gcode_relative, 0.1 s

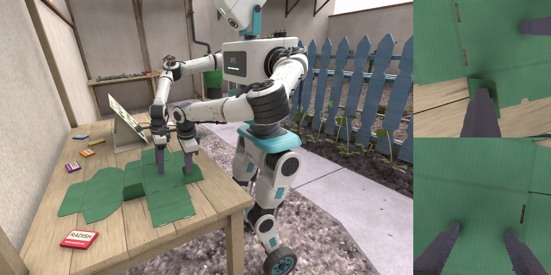R 521 -30 16, 14 0 -99, 0 -100 0, 75. L 420 125 58, 0 -21 -98, -1 -98 21, 0. Base. Camera 572 837 510, -29 -87 -40, -93 35 -8

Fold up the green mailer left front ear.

T1 G91 G1 X0.0 Y0.0 Z0.0 A0.0 B0.0 C0.0 S76.4
T2 G91 G1 X-0.1 Y-6.2 Z-7.9 A0.0 B0.0 C0.0 S0.5
